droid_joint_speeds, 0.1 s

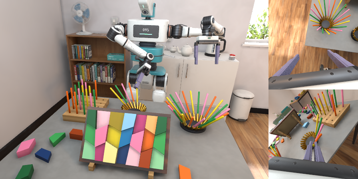R joints 91 -6 -122 98 -140 89 -1, 517 15 125, 79 -17 -59, -56 -56 -60, 9. L joints 105 91 -85 119 -92 97 -133, 387 451 291, 24 9 -97, 34 -94 0, 128. Torso joints 379. Base. Camera 1652 271 598, -90 -21 -39, -24 97 1

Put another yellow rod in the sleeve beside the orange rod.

[-0.02, -0.01, -0.01, -0.05, -0.01, -0.03, -0.02, 1.00, -0.01, -0.01, 0.00, -0.02, 0.00, 0.00, 0.00, 0.00, -0.001, 0.000, 0.000, 0.00]
